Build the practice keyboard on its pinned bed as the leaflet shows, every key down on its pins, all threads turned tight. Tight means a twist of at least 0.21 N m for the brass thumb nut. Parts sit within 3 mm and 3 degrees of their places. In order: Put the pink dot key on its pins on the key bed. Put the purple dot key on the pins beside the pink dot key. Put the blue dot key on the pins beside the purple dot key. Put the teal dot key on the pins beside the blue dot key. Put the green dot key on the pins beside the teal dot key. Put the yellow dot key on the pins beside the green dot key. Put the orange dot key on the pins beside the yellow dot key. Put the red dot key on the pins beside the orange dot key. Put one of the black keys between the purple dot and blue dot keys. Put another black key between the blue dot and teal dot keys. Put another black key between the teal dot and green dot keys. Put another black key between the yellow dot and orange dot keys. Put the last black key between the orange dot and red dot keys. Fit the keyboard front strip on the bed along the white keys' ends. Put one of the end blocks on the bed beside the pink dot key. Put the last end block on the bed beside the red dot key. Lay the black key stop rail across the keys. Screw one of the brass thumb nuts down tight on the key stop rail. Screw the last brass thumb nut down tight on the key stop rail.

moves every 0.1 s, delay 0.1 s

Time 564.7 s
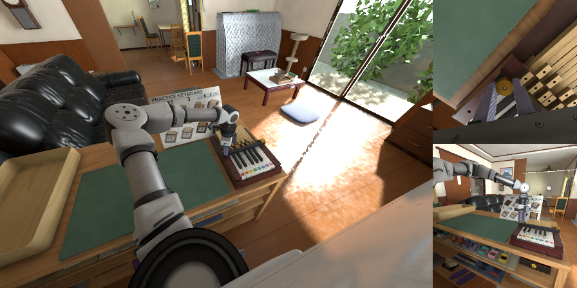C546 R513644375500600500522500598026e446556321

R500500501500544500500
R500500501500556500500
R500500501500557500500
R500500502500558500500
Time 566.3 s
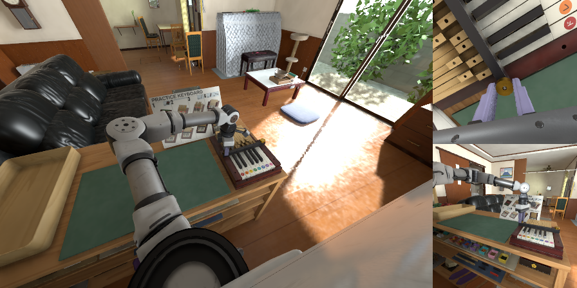C546 R513644375499600500489500401026e442567321

R502500501499557499500
R502500501500552499500
R502500501500546499500
R502500501500539500500
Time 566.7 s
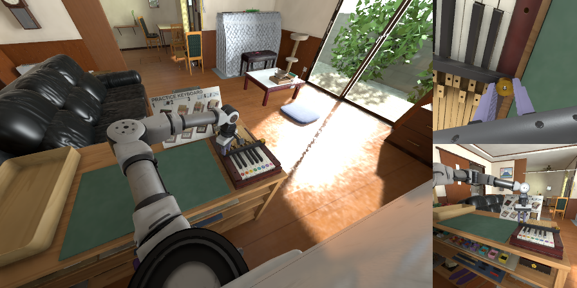C546 R513644375499600500422499438026e442568321

R502500501500533500500
R502500501500526500500
R501500500500520500500
R501500500499516500500
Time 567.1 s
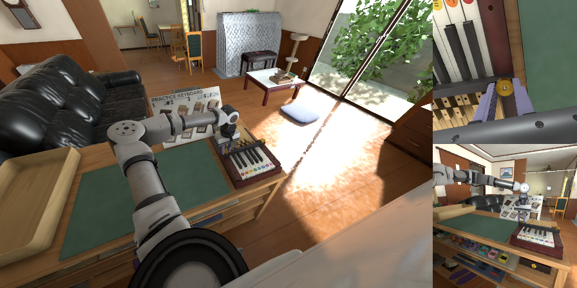C546 R513644375499600500407499464026e442569321

R501500500499513500500
R501500500500508500500
hold
hold
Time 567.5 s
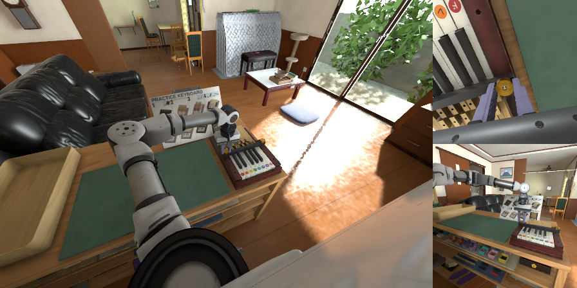C546 R513644375499600500403499475026e442569321

R501500500500505500500
R501500500500510500500
R501500500500512500500
R501500500500512500500
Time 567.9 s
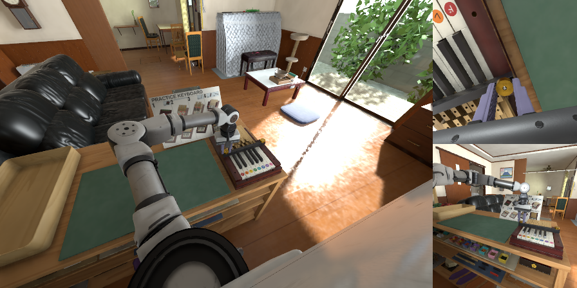C546 R513644375499600500401499484026e442569321

R501499500500508500500
hold
hold
R501499500500501499510
hold
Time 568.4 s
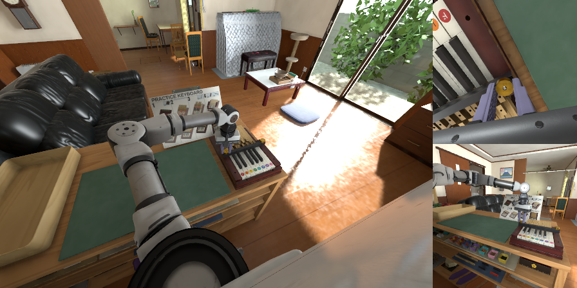C546 R513644375499600500400499491026e442569321

hold
R501500500500501500500
hold
hold
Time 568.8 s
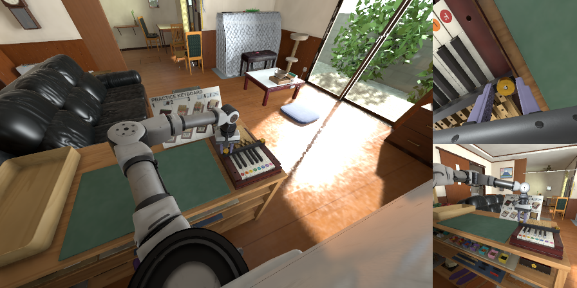C546 R513644375499600500400499492036e442570321

hold
hold
R500489500
R500477500
R498461498
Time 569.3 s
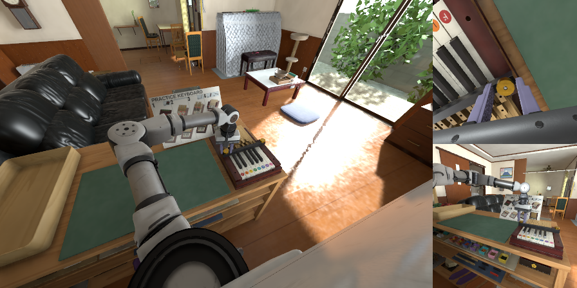C546 R513641375500600500400500492036e442567320

R495453494
R491451488
R486457482
R480467476
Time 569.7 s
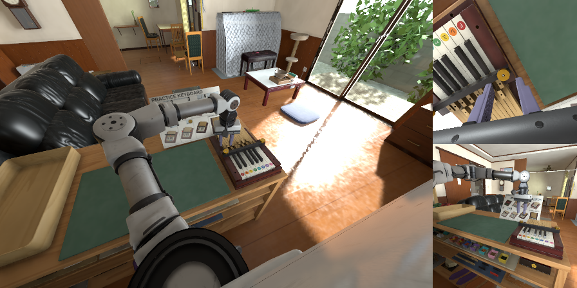C546 R510621371500600501400500492036e438558315

R474478470
R469489464
R466496460
R469500463
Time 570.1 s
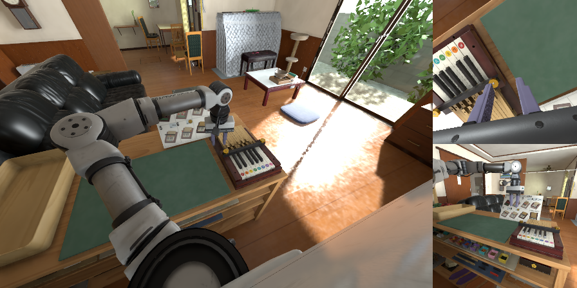C546 R500615359500600501400500491036e426554302

R475501469
R483503479
R490505488
R495504495
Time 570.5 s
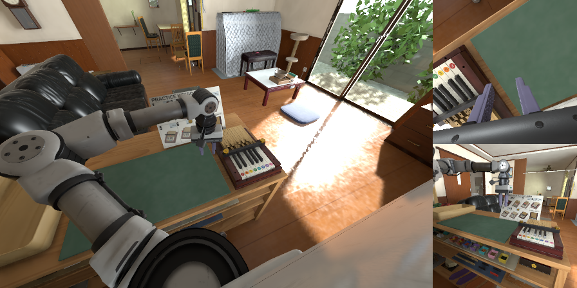C546 R491615348500600501400500492036e418554292

R499502498
hold
hold
hold
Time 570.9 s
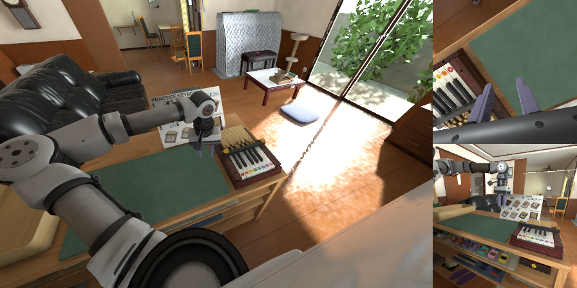C546 R490616347500600500400500492036e418555291

hold
hold
hold
hold
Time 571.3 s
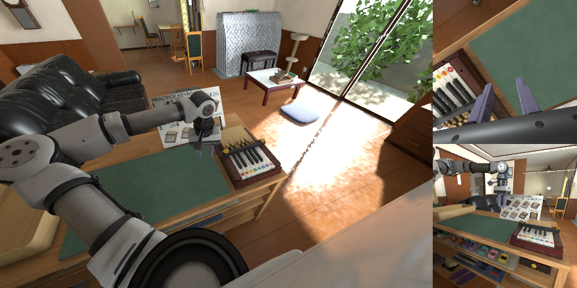C546 R490616347500600500400500491036e418555291

hold
hold
hold
hold
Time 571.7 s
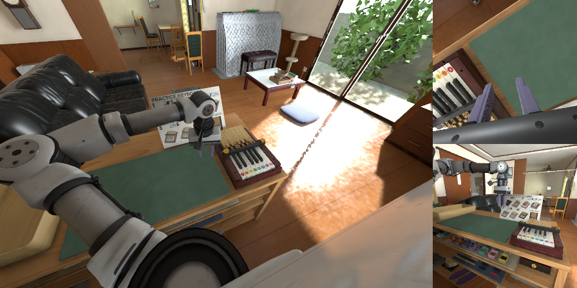C546 R490616347500600500400500491036e418555291

done
